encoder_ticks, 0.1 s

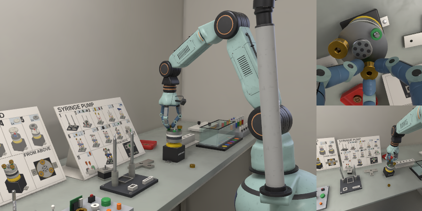R joints 13 13 105 2 55 -54, 438 -99 1058, 0 0 -100, 76 65 0, 17, tips 0 -16 146, 15 8 146, -14 8 146. Torso joints 290. Base. Camera -259 1156 1340, 51 -85 -13, -86 -52 1
2194,2198,3242,2068,2672,1432,17,0,-16,146,15,8,146,-14,8,146,290,0,0,2048

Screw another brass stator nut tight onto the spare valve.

2193,2199,3241,2066,2673,1752,2,0,-5,141,0,1,138,0,-1,138,290,0,0,2048
